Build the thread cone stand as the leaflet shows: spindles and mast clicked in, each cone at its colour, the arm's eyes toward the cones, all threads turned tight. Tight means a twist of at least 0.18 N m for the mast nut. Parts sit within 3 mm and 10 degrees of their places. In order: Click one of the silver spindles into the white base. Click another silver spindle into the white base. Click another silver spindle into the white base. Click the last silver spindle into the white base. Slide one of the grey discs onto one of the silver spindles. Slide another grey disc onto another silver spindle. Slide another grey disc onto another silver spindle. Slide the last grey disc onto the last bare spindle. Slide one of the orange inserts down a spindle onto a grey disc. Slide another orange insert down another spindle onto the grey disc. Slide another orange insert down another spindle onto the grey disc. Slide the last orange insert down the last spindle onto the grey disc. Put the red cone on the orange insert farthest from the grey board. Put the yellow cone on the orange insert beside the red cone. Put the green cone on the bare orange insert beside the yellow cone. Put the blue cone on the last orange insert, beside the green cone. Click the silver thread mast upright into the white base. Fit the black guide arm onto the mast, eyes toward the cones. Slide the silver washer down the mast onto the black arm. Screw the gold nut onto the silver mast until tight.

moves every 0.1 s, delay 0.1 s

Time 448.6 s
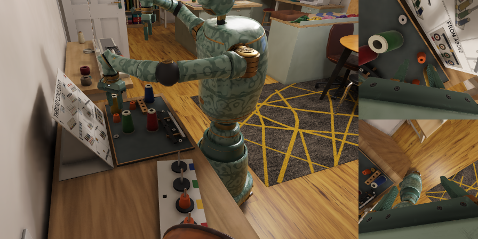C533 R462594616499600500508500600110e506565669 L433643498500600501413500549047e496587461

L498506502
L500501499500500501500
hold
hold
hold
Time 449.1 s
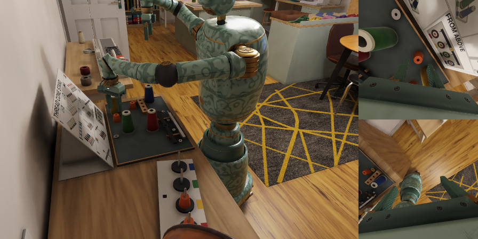C533 R462594616499600500508500600110e506565669 L432647500499600501413499549047e496589464

hold
hold
L501509500
L501520500
L501524500
L500523500
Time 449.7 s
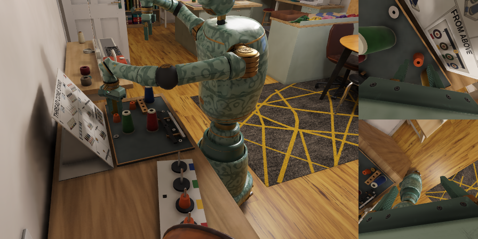C533 R462594616499600500508500600110e506565669 L432651500499600501413499549047e496592464

L500520500
L501515500
L501507500
hold
hold
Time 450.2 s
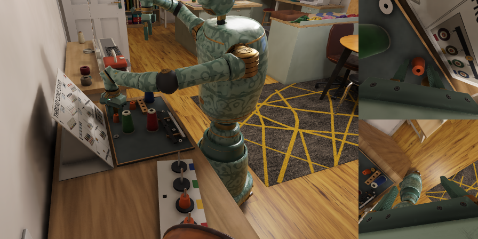C533 R462594616499600500508500600110e506565669 L432660500499600501413498549047e496597466

L500500500500500500460
L500500500500500500460
L501499500500500500461
L501499500
hold
hold
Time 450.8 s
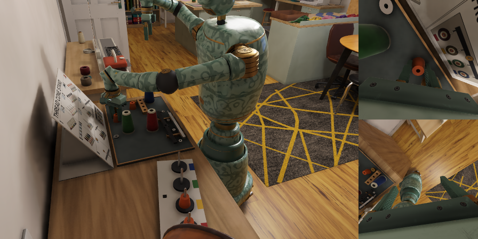C533 R462594616499600500508500600110e506565669 L432660500499600501413499549032e496597466

L502488498
L504475495
L509463489
L514457483500501500500
L517454479
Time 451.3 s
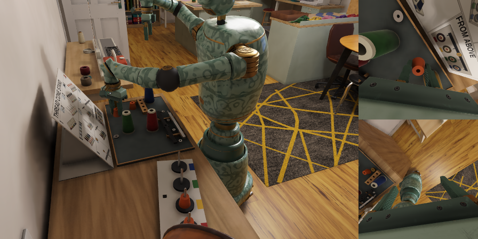C533 R462594616499600500508500600110e506565669 L434649497498600501413498549032e497592460

L518455477500502499500
L522462472500503499500
L526473467500503499500
L530486461500504499500
L533496458500505499500
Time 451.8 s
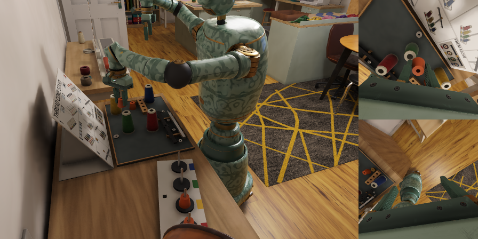C533 R462594616500600500508500600110e506565669 L445630484498600501415497552032e506580442

L534500457500505499500
L533500457500505499500
L533500457500505498500
L534501456500505499500
L534502456499505499500
